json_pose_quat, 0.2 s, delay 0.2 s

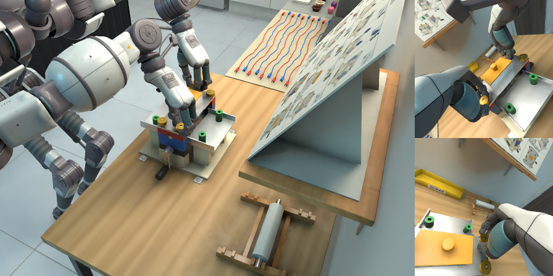R 727 -95 974, 0 0 -100, 92 -38 0, 22, tips 22 40 153, 33 81 155, 9 83 154. L 666 95 974, -1 0 -100, -94 34 1, 16, tips 21 -41 152, 34 -79 155, 9 -75 153. Base. Camera 1121 -715 1607, -32 65 -68, 89 45 1
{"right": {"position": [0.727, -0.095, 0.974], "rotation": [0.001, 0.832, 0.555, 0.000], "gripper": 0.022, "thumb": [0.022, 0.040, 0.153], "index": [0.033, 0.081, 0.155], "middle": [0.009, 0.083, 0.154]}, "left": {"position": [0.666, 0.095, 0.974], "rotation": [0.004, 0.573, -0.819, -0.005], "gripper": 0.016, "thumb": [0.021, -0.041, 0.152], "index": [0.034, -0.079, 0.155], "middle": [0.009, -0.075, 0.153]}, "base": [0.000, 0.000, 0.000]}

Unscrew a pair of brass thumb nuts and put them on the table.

{"right": {"position": [0.727, -0.098, 0.975], "rotation": [0.002, 0.547, 0.837, 0.003], "gripper": 0.001, "thumb": [0.027, 0.086, 0.131], "index": [0.030, 0.057, 0.146], "middle": [0.008, 0.060, 0.145]}, "left": {"position": [0.666, 0.092, 0.974], "rotation": [0.002, 0.817, -0.576, -0.004], "gripper": 0.000, "thumb": [0.027, -0.078, 0.135], "index": [0.030, -0.056, 0.146], "middle": [0.008, -0.058, 0.145]}}
